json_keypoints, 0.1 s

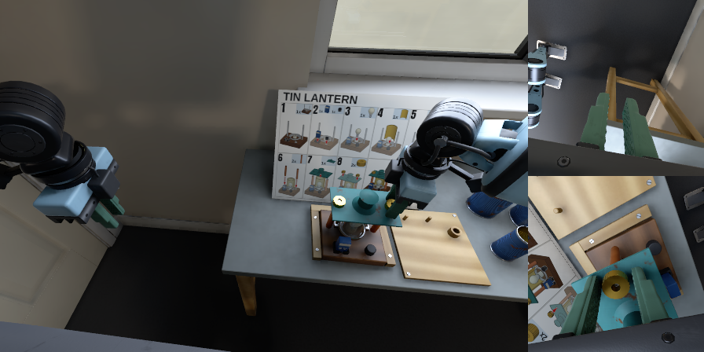R 511 -238 147, -1 0 -100, -97 23 1, 35. L 391 304 206, 0 1 -100, 100 7 0, 17. Base. Head 6 50. Camera 199 8 582, 64 7 -77, 11 -99 0
{"right": {"points": [512.5, -237.5, 266.9, 538.1, -244.3, 146.7, 484.9, -231.5, 147.2]}, "left": {"points": [390.2, 303.0, 325.8, 409.0, 305.0, 205.9, 372.5, 302.3, 205.7]}, "base": [0.0, 0.0, 0.000], "head": [0.107, 0.871]}

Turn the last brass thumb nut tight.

{"right": {"points": [511.8, -237.5, 267.8, 538.8, -237.6, 147.7, 484.2, -238.4, 147.8]}, "left": {"points": [390.3, 303.0, 325.7, 409.0, 305.0, 205.8, 372.5, 302.3, 205.6]}, "base": [-0.1, -0.1, 0.000]}
